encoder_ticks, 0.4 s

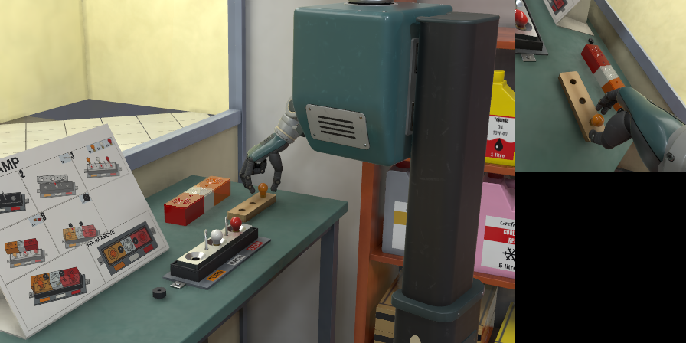R joints 31 49 -27 63 86 -62 -61, 569 -375 44, 0 0 -100, 68 73 0, 40, tips 15 19 125, 23 74 125, 6 74 125, -10 40 66, -22 39 60. Torso joints 777. Base. Camera -527 954 636, 61 -73 -30, -77 -64 0
2395,2604,1746,2763,3031,1338,1349,40,15,19,125,23,74,125,6,74,125,-10,40,66,-22,39,60,777,0,0,2048

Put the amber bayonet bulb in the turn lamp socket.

2398,2605,1744,2762,3029,1332,1352,11,15,34,125,23,62,125,6,60,125,-10,40,66,-21,39,59,777,0,0,2048
